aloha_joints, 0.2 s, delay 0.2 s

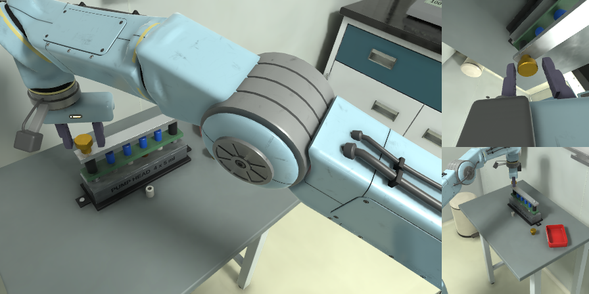R joints -24 69 -14 30 -17 98 18, 733 251 150, 0 0 -100, -51 -86 0, 41. Torso joints 530. Camera 297 335 527, 50 -52 -69, -65 -75 8
[-0.412, 1.204, -0.241, 0.528, -0.292, 1.704, 0.309, 0.56, 0.530]

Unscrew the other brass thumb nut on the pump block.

[-0.422, 1.210, -0.370, 0.535, -0.159, 1.681, 1.116, 0.56, 0.530]
